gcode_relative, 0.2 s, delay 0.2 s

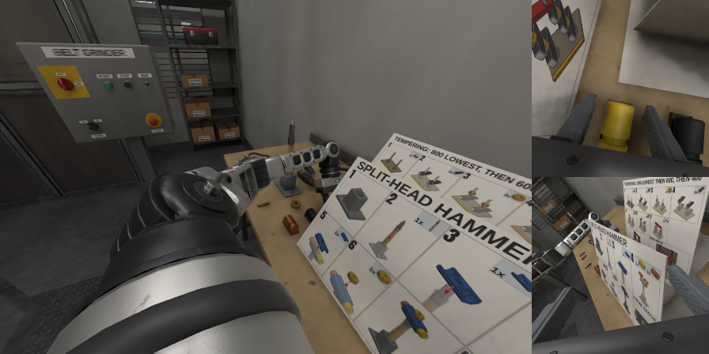R 366 -101 315, 30 88 -37, 84 -43 -34, 110. L 483 387 32, -3 -53 -85, -100 4 0, 56. Base. Head 66 33. Camera 76 81 463, 34 76 -55, 91 -41 0

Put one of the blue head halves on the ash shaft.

T2 G91 G1 X0.0 Y-0.4 Z-0.5 A0.2 B-0.1 C0.0 S15.6
